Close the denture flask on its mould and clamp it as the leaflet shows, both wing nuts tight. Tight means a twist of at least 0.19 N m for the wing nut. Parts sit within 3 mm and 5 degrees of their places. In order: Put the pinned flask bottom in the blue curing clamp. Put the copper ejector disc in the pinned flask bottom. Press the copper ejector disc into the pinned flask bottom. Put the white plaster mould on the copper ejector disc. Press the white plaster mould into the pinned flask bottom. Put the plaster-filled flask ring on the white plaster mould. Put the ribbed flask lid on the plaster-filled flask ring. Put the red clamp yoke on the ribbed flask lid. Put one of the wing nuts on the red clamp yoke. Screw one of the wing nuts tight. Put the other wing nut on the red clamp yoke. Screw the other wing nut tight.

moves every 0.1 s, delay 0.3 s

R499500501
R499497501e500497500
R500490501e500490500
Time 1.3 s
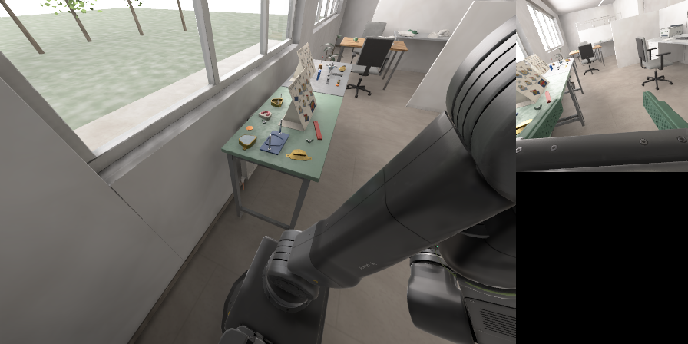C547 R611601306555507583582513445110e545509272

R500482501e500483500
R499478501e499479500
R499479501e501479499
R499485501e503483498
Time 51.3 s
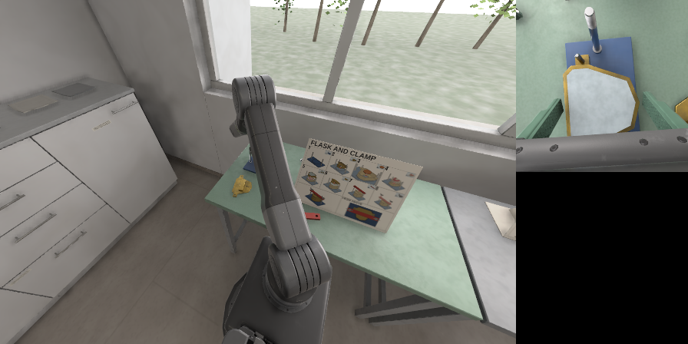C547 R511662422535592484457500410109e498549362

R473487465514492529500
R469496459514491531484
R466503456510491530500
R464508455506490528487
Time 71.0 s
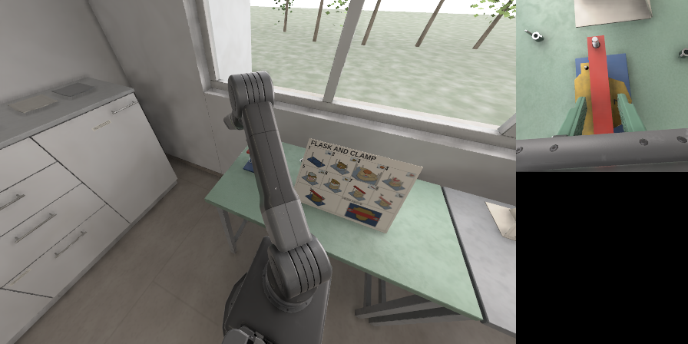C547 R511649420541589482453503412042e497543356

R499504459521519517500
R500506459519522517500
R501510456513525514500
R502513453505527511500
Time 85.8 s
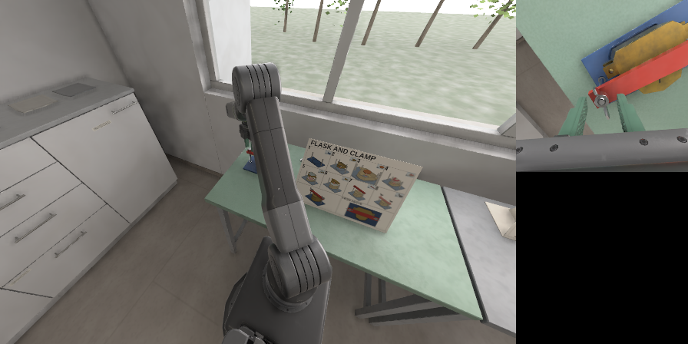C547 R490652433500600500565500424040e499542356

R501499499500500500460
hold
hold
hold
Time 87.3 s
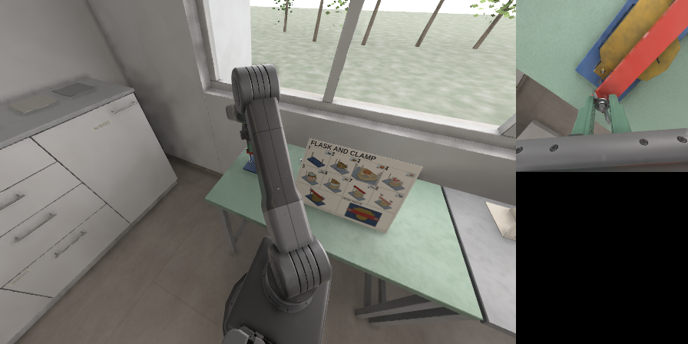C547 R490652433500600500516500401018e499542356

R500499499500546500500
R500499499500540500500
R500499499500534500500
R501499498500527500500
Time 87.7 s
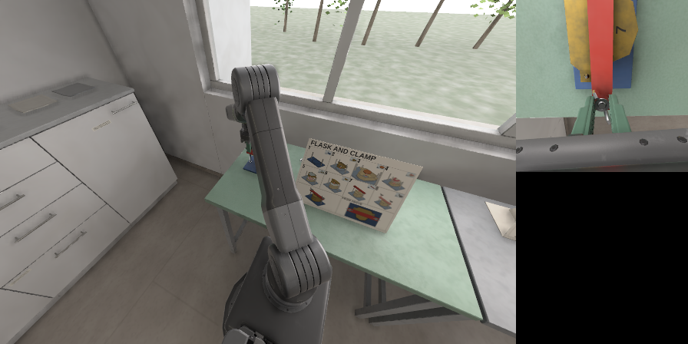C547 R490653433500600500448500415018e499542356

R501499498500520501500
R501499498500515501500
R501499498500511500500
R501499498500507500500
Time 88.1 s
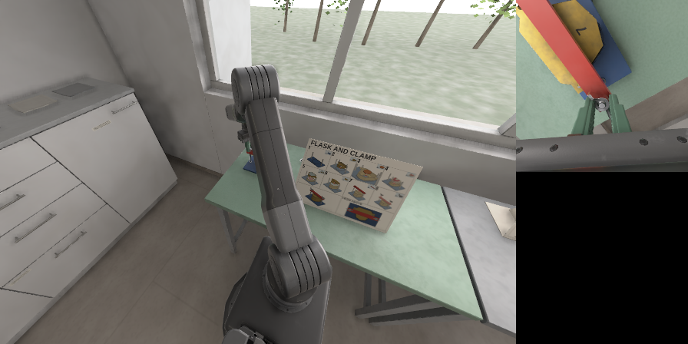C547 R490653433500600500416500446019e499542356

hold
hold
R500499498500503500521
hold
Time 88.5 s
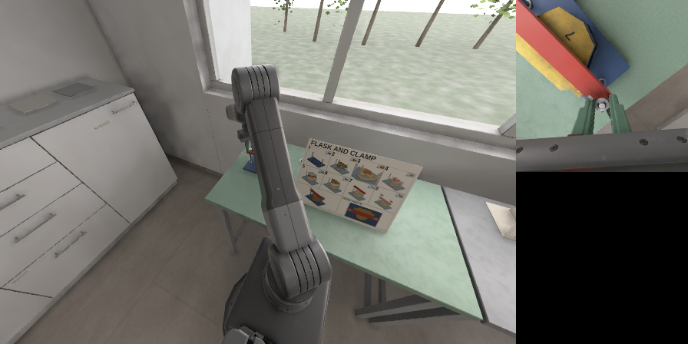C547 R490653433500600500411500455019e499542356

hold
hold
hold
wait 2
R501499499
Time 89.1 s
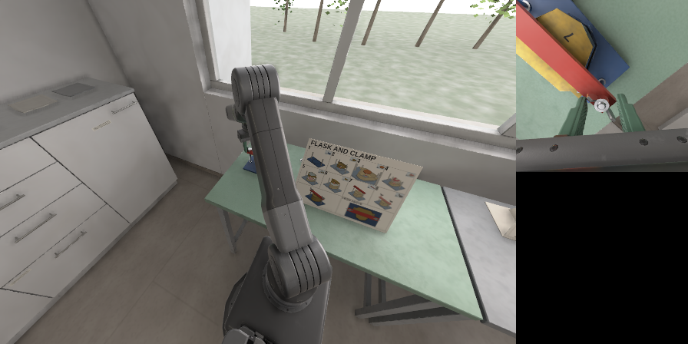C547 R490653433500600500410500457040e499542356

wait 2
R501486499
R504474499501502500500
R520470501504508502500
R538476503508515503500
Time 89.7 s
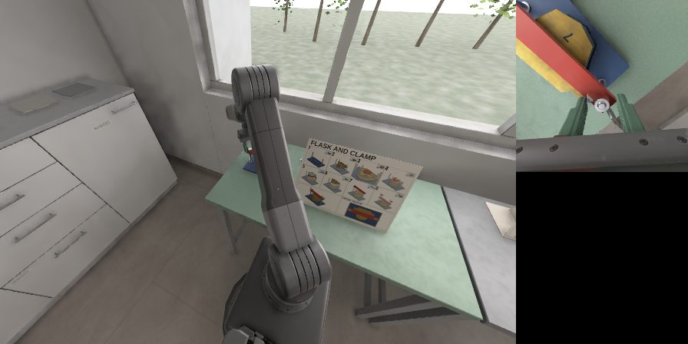C547 R490652433500600500409500457040e499541356

R550485506514521505500
R554494507518524506500
R555500508519526507500
R555504508517527508500
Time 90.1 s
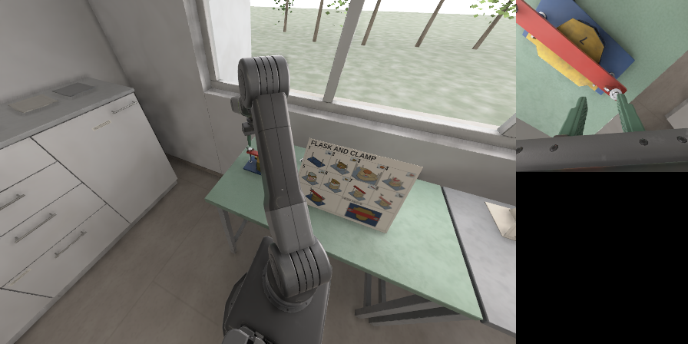C547 R501641435498600509404500472040e508533349

R557507506512529508500
R558511503504530507500
R556515501494529506500
R554518500487528505500
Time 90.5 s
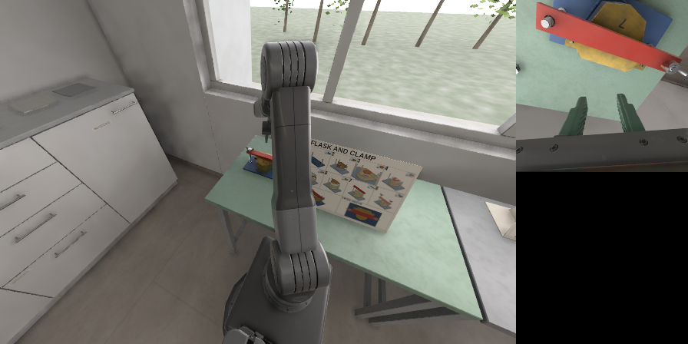C547 R524642438496594535401492511040e519529346

R553522498482527505500
R550525497480525505500
R544531497482523504500
R537534498487519502500
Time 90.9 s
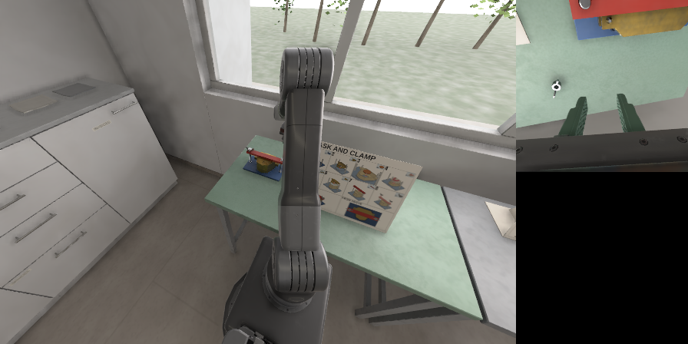C547 R548649439501597525416488552040e529537356

R524531498493513501500
R511524499497506500500
R503513499
hold
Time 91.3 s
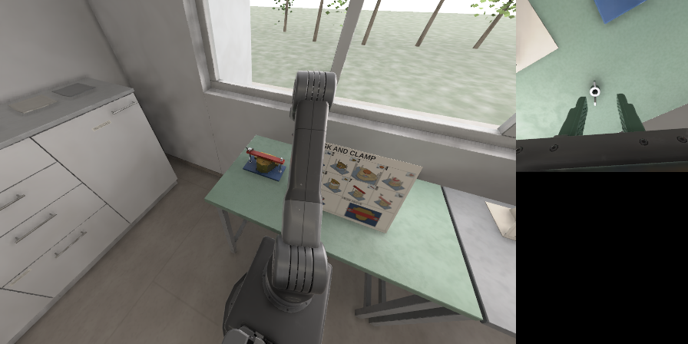C547 R566663438500600502437499577040e538552367

hold
R500499499500501500500
hold
hold
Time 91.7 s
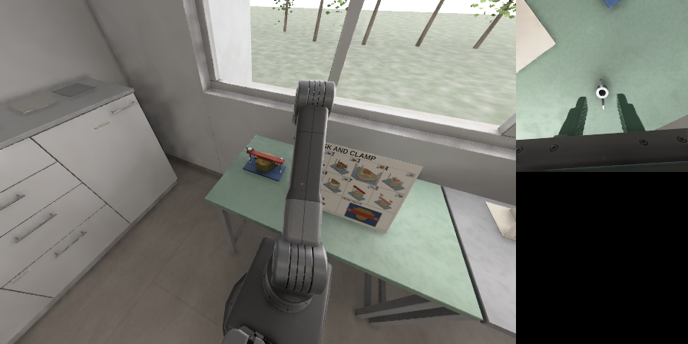C547 R567668438500600500439500579040e539554369

R499509499501499500500
R499519499
R499522499
R500519499
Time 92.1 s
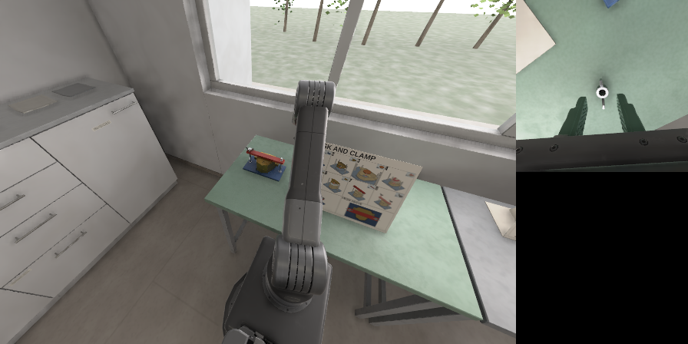C547 R567668439500600500440500580040e539555369

R500511499
hold
hold
R500499499500500500460
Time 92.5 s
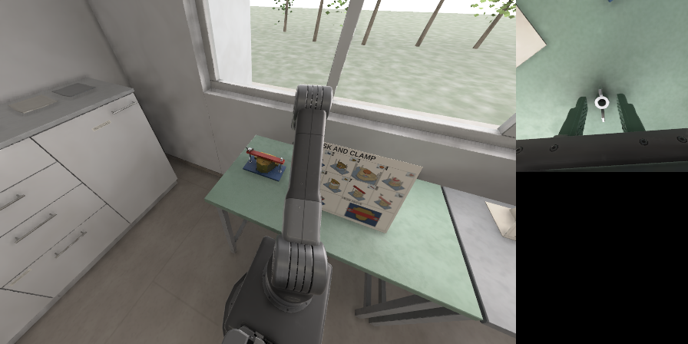C547 R567677438500600500439500579040e539559372

hold
hold
hold
hold
hold
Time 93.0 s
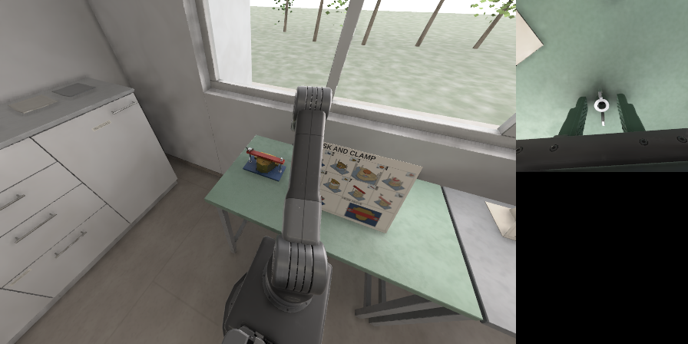C547 R567678438500600500439500579038e539560372

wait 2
R499487499500502500500
R498474499501505500500
R491459501503511499500
R483452501504518500500
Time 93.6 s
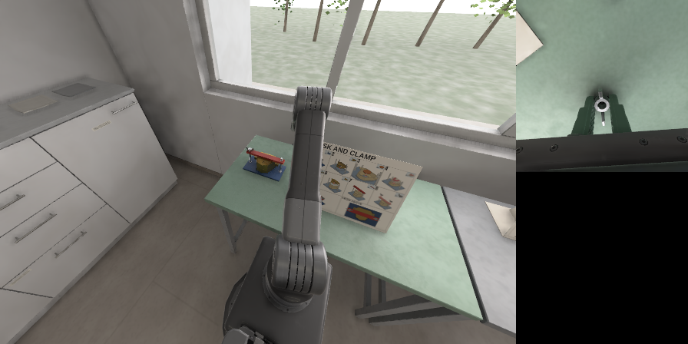C547 R567676438500600500440500580019e539559371

R473450499505524501500
R467454495505527501500
R462460487503529502500
R461467477501531503500
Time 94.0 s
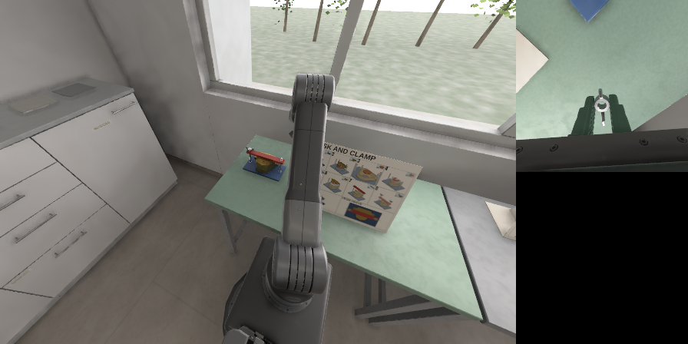C547 R560657439501600506462495592019e534546363

R462476467498532503500
R463484461495531503500
R467494457494528502500
R473503458495524501500
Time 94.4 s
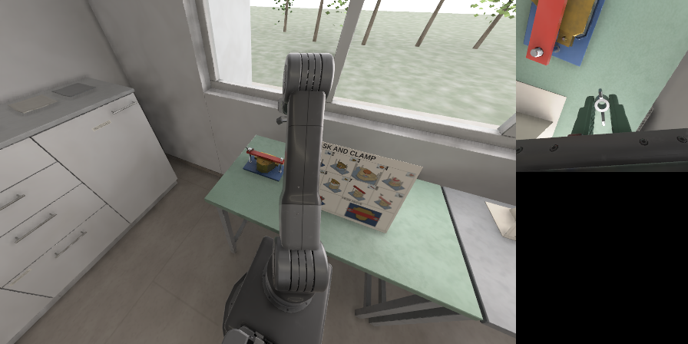C547 R544643430501600508506492600019e525533351

R482512470497515501500
R492516484498507501500
R498512494
hold
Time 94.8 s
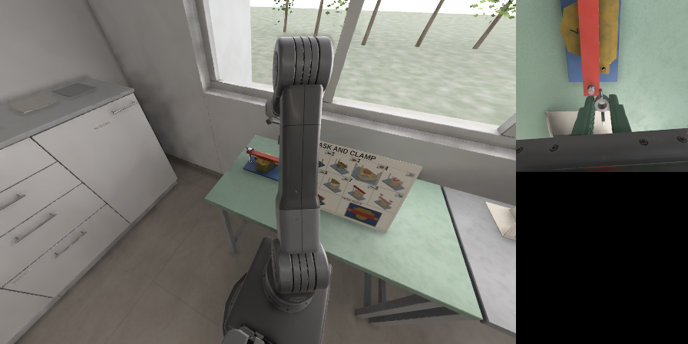C547 R533643416501600501538499593019e521527344

R500499498
hold
hold
hold
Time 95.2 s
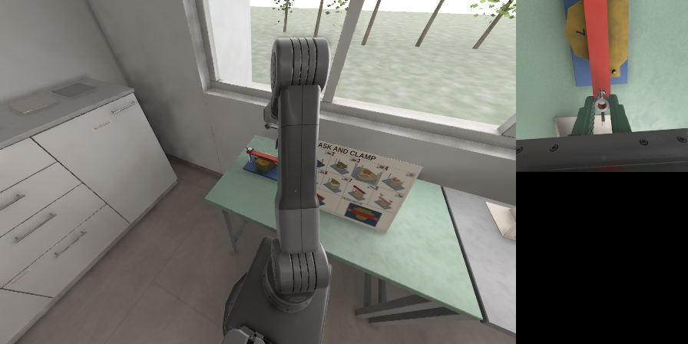C547 R531647413500600500541500591019e520528344

R500500500
R500502500
R501504500
R501505499
R501505499
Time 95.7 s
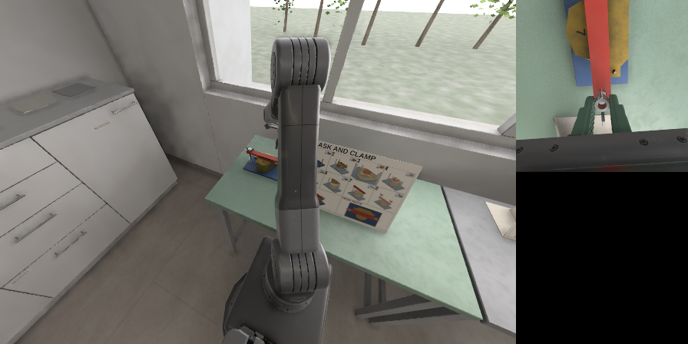C547 R531647414500600500541500591019e520528345

R500505499
R500505499
R500505499501501500500
R500504499
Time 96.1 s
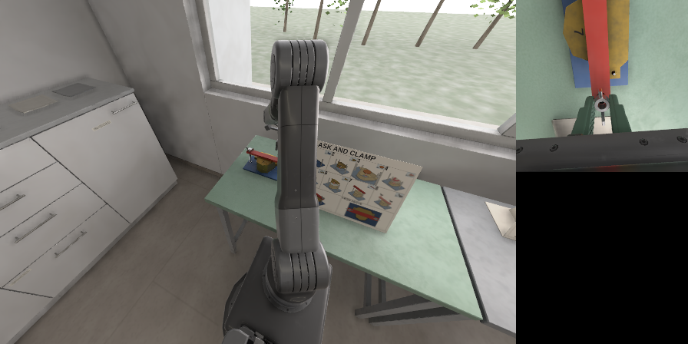C547 R531650414500600500541500591019e520529346

R500499499500500500500
hold
hold
hold
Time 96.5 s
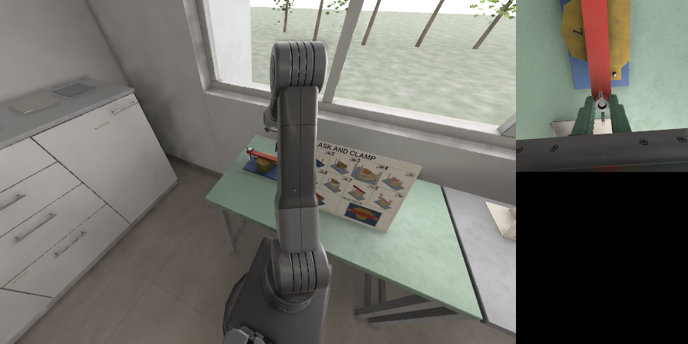C547 R531651414500600500542500591019e520530347

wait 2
R500499500500515500500
R500499500500531500500
R500499500500537500500
R500499500501537500500
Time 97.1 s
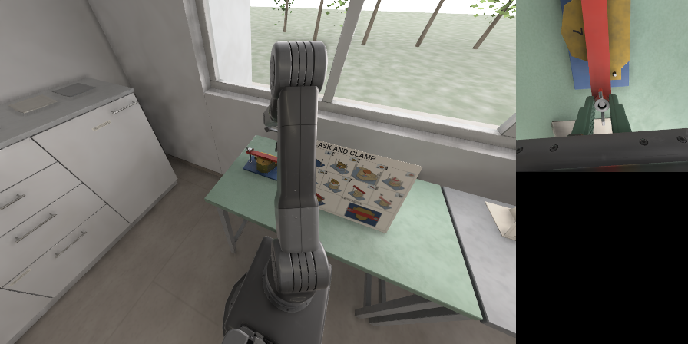C547 R531651414500600500549500587019e520529347

R500499500501538500500
R500499500500536500517
R500499500500522500500
R500499500501508500500
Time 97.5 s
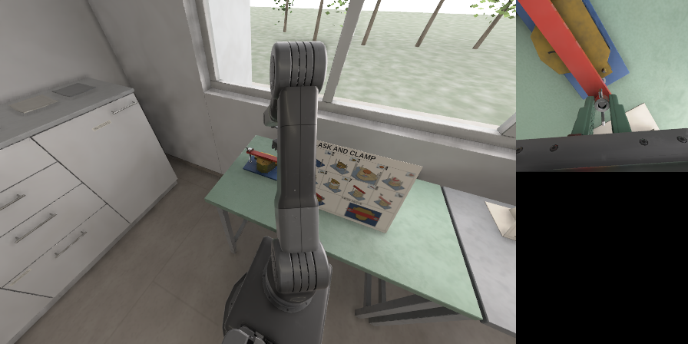C547 R531651414500600500587500549019e520529347

hold
hold
hold
R500498498
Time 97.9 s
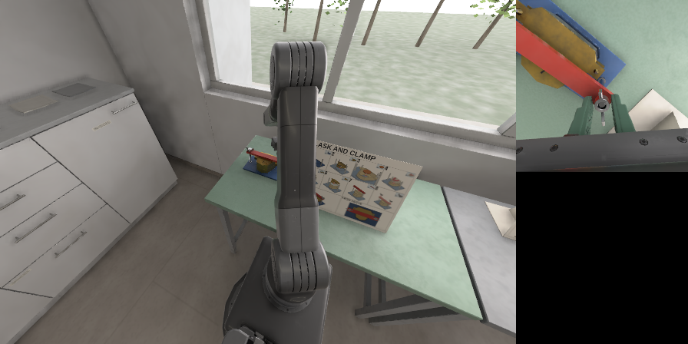C547 R531651414500600500595500531035e520530347

R500493498
R501487498
R501485499
R500486499
R500491499
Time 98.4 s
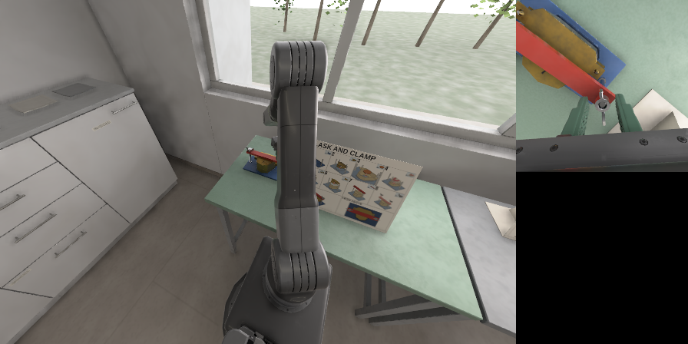C547 R531650414500600500595500531036e520528345

hold
hold
hold
R493499496500500500464
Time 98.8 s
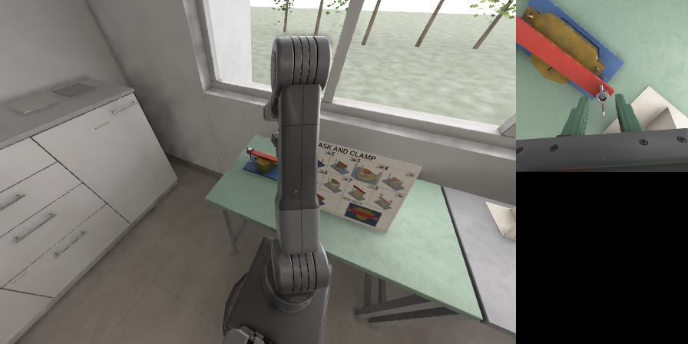C547 R531645414500600500595500531036e520527343

R487499493
R486500493500496500500
R489502495500492500500
R494506497500490500500
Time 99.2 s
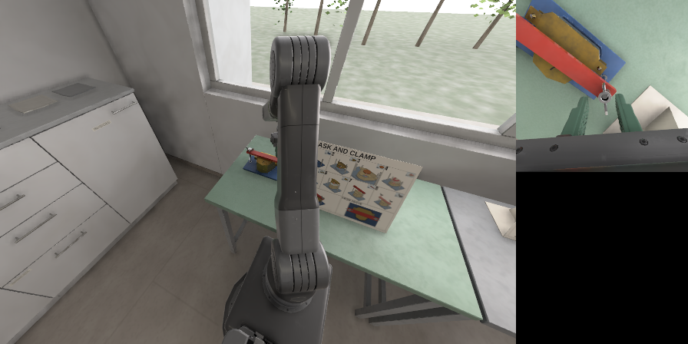C547 R528645413500600500595500531023e518526342

R499507500500490500500
R501505507500490500500
R503501515500490500500
R512500518500490500500
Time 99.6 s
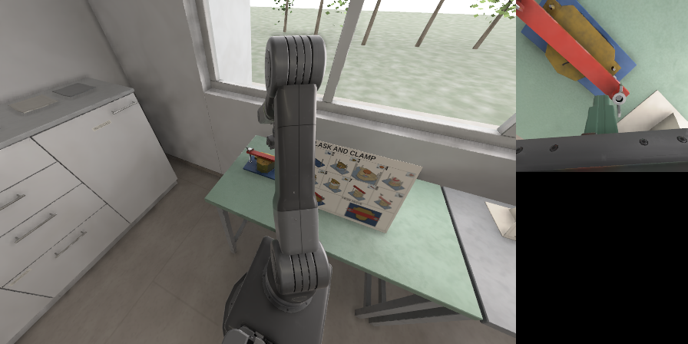C547 R525647412500600500590500543000e517527343

R522499515500490500500
R528500502500490500500
R527500488501490500500
R515499475501490500500
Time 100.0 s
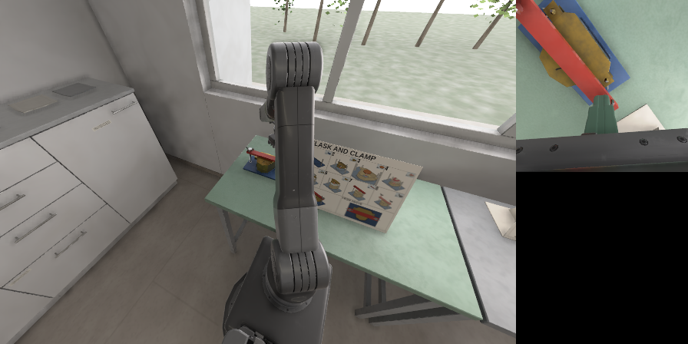C547 R530648419501600499583500556000e519531348

R501499469500490500500
R484499475499490500500
R473499487499490500500
R472499504499490500500
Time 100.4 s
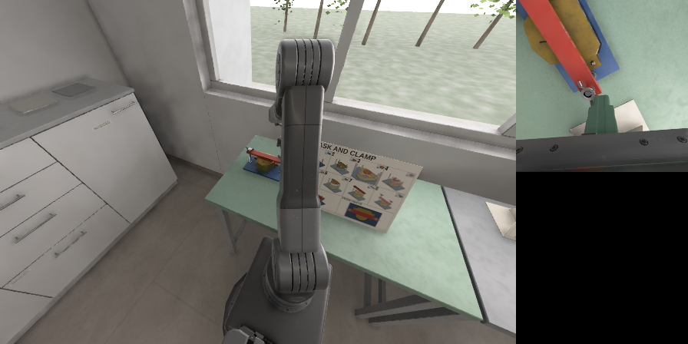C547 R536648411500600501573499568000e522527343

R479500518500490500500
R494501526500489501500
R509500526500489501500
R523499515500490501500
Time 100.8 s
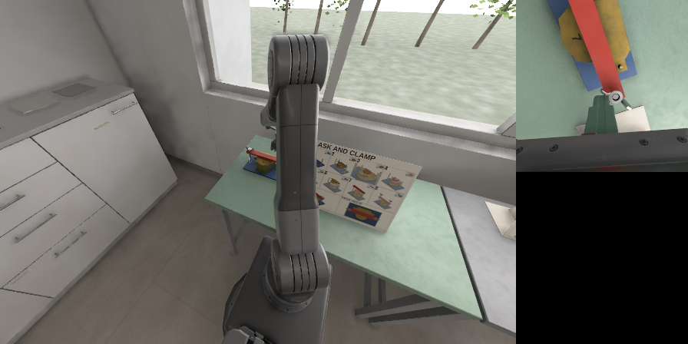C547 R526648412501600500562500578000e517527344

R529500502501490500500
R524500484501490500500
R513499472500490500500
R495499471500490500500
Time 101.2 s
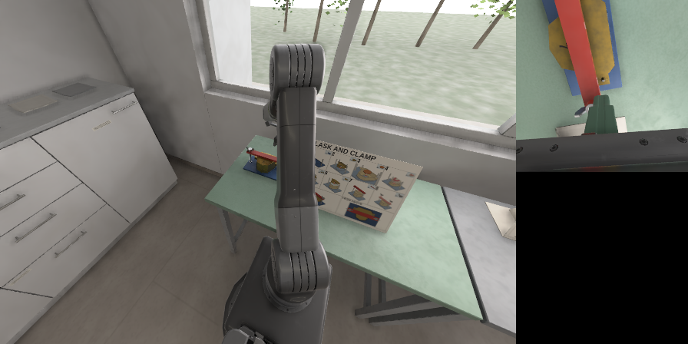C547 R534649418500600500549500587000e521531348

R481499477500490499500
R473499492499490499500
R473500508499490500500
R483500521499490501500
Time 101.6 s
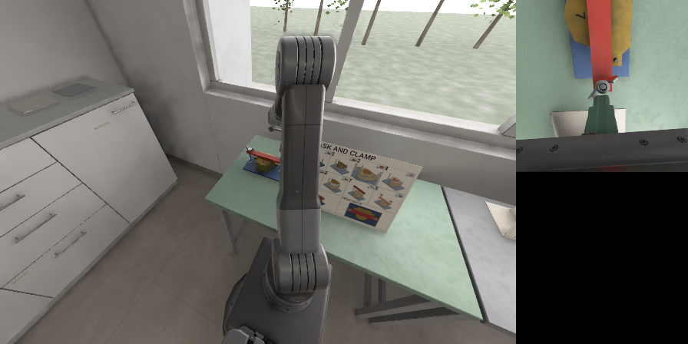C547 R533649409500600501536499593000e520526342

R497500527500489501500
R515499523501490501500
R525499514501490501500
R528499495500490500500
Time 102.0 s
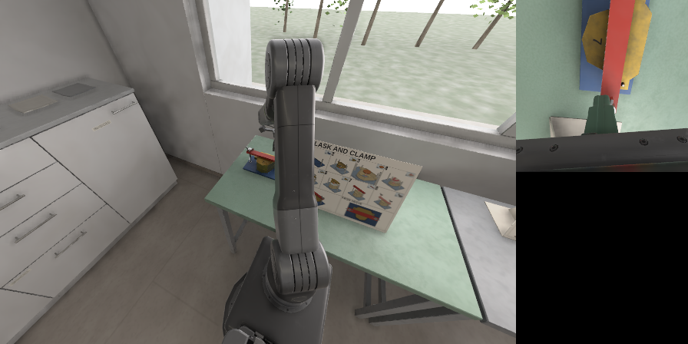C547 R527649414501600499523501597000e517528345

R523499480501490500500
R507499471501490500500
R491499471500490500500
R477499482499489499500
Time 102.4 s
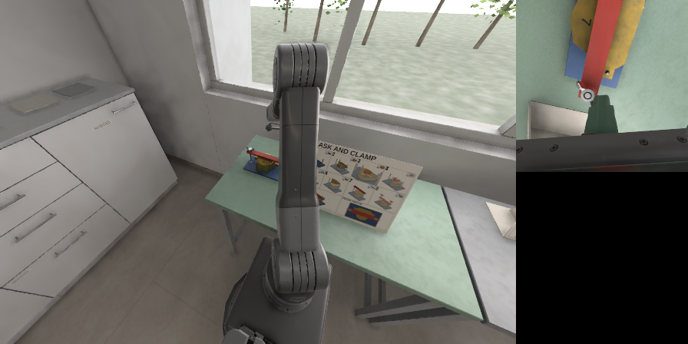C547 R536649415500600500507500600000e522529346

R471499497499489500500
R476500513499490500500
R487499524500490500500
R504500527500490501500
